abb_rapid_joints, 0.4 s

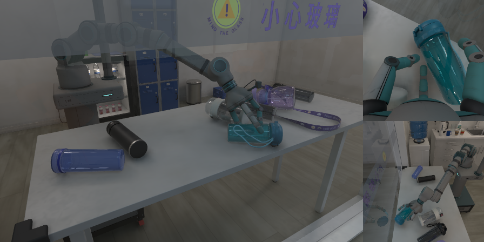R joints -48 63 17 38 -32 28 164, 727 602 47, 57 28 -77, 6 -95 -30, 77, tips 0 -22 179, 87 50 179, -19 11 179. Camera 1314 -37 434, -82 42 -40, 46 89 -2
MoveAbsJ [-48.2,63.2,16.7,38.5,-31.5,27.6,163.9], vmax, fine, tool0;
g_MoveTo 76.5;
Set_thumb [0.0,-21.5,178.8];
Set_index [87.2,50.0,179.2];
Set_middle [-19.0,11.2,178.9];

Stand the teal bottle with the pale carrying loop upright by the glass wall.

MoveAbsJ [-47.7,68.3,13.5,35.0,-29.8,28.5,161.5], vmax, fine, tool0;
Set_index [86.8,50.2,179.7];
Set_middle [-19.3,11.5,178.9];
